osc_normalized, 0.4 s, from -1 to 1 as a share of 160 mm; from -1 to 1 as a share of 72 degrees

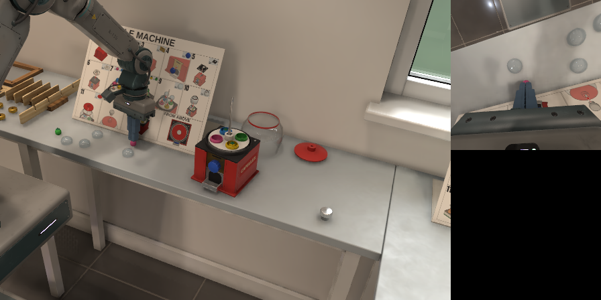R 176 478 31, -2 -9 -100, -98 20 0, 0. Base. Camera 780 -420 718, -29 78 -56, 92 39 7

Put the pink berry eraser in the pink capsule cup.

[0.037, 0.001, 0.187, 0.005, 0.003, 0.035, 1.00, 0.000, 0.000, 0.000]
